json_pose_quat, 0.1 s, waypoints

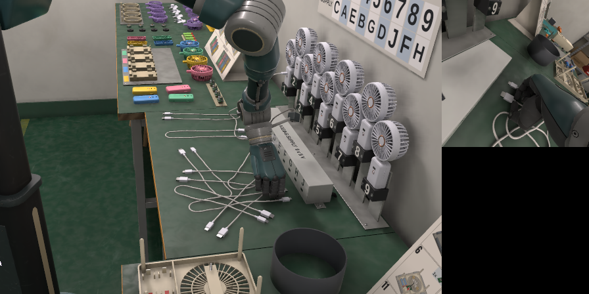R 190 -554 796, 3 -6 -100, -88 -48 0, 0, tips 18 36 107, 18 57 108, 7 44 74, -10 40 66, -21 39 59. Base. Camera -738 -602 1470, 85 17 -51, 22 -97 4
{"arm": {"position": [0.190, -0.554, 0.796], "rotation": [0.017, 0.860, -0.509, 0.030], "gripper": 0.000, "thumb": [0.018, 0.036, 0.107], "index": [0.018, 0.057, 0.108], "middle": [0.007, 0.044, 0.074], "ring": [-0.010, 0.040, 0.066], "little": [-0.021, 0.039, 0.059]}, "base": [0.000, 0.000, 0.000]}

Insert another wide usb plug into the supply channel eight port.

{"arm": {"position": [0.189, -0.554, 0.795], "rotation": [0.019, 0.859, -0.511, 0.031], "thumb": [0.018, 0.038, 0.106], "index": [0.020, 0.050, 0.108], "middle": [0.006, 0.044, 0.073], "ring": [-0.010, 0.040, 0.065]}}
